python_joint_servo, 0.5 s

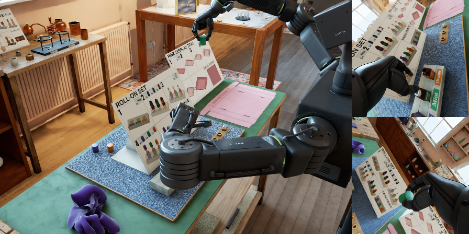R joints 126 34 -99 73 108 -73 11, 594 -139 1304, 0 -1 -100, 87 50 0, 18, tips 13 23 105, 20 55 105, 5 54 105, -9 36 47, -18 35 42. L joints 97 55 -106 118 69 -46 33, 494 137 1003, 0 0 -100, -78 63 0, 15, tips 13 -20 104, 13 -59 106, 6 -37 61, -8 -34 53, -18 -33 47. Torso joints 760. Base. Camera -43 885 1678, 51 -68 -52, -80 -60 0
right.servo_j([2.198, 0.592, -1.732, 1.279, 1.889, -1.270, 0.199])
right.gripper.move(0.018)
right.move_thumb(0.013, 0.023, 0.105)
right.move_index(0.020, 0.055, 0.105)
right.move_middle(0.005, 0.054, 0.105)
right.move_ring(-0.009, 0.036, 0.047)
right.move_little(-0.018, 0.035, 0.042)
left.servo_j([1.698, 0.968, -1.855, 2.066, 1.210, -0.803, 0.576])
left.gripper.move(0.015)
left.move_thumb(0.013, -0.020, 0.104)
left.move_index(0.013, -0.059, 0.106)
left.move_middle(0.006, -0.037, 0.061)
left.move_ring(-0.008, -0.034, 0.053)
left.move_little(-0.018, -0.033, 0.047)
torso.move(0.760)
base.move(0.000, 0.000, 0.000)

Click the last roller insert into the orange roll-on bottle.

right.servo_j([2.199, 0.594, -1.732, 1.283, 1.889, -1.270, 0.201])
right.gripper.move(0.003)
right.move_thumb(0.014, 0.037, 0.101)
right.move_index(0.019, 0.047, 0.103)
right.move_middle(0.005, 0.049, 0.103)
left.servo_j([1.620, 0.521, -1.816, 1.902, 1.065, -0.852, 0.838])
left.gripper.move(0.017)
left.move_thumb(0.013, -0.019, 0.104)
left.move_index(0.013, -0.060, 0.105)
left.move_middle(0.006, -0.037, 0.062)
left.move_ring(-0.008, -0.034, 0.055)
left.move_little(-0.018, -0.034, 0.049)
